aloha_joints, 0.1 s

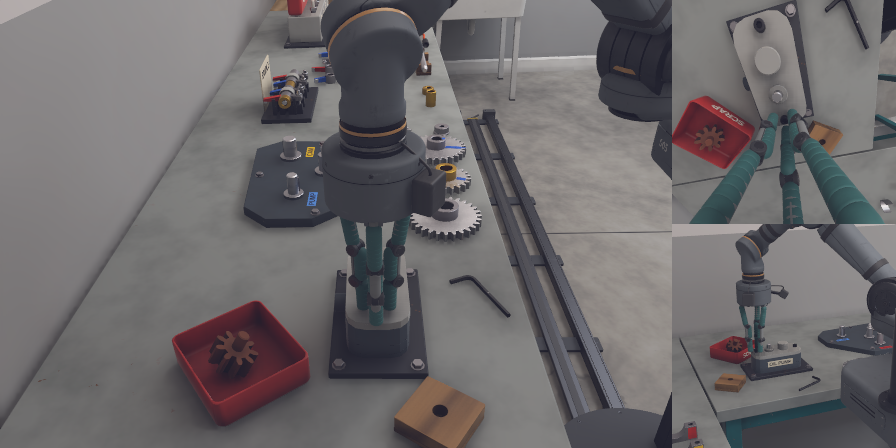R joints -1 -33 40 86 -17 64 -102, 568 236 84, 0 0 -100, -88 -48 0, 19. Torso joints 794. Camera 569 751 520, 6 -84 -54, -100 -4 -5
[-0.018, -0.569, 0.703, 1.493, -0.302, 1.109, -1.779, 0.15, 0.794]

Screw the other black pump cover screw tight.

[0.012, -0.609, 0.715, 1.479, -0.303, 1.111, -2.250, 0.15, 0.794]
